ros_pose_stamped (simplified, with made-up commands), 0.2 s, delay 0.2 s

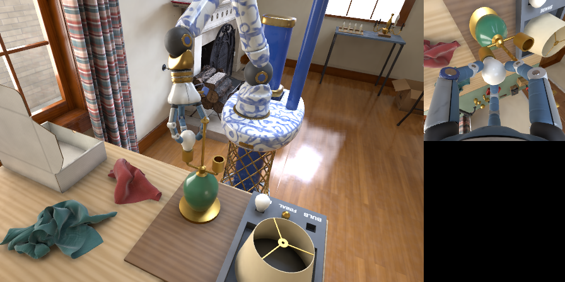R 498 -79 288, 26 26 -93, 66 66 37, 44, tips 0 -30 147, 26 15 147, -26 15 147. Base. Camera 1039 202 704, -76 -29 -58, -40 91 7
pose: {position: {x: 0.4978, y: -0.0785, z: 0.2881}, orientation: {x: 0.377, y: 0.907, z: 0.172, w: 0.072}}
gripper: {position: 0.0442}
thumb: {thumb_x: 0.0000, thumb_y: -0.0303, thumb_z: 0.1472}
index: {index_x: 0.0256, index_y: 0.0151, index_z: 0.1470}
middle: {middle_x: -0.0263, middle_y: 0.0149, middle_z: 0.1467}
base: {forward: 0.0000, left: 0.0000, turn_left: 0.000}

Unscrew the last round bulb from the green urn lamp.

pose: {position: {x: 0.5004, y: -0.0792, z: 0.2877}, orientation: {x: -0.052, y: 0.981, z: 0.189, w: -0.012}}
gripper: {position: 0.0269}
thumb: {thumb_x: 0.0000, thumb_y: -0.0207, thumb_z: 0.1443}
index: {index_x: 0.0159, index_y: 0.0090, index_z: 0.1429}
middle: {middle_x: -0.0162, middle_y: 0.0099, middle_z: 0.1431}
base: {forward: 0.0001, left: 0.0000, turn_left: 0.000}
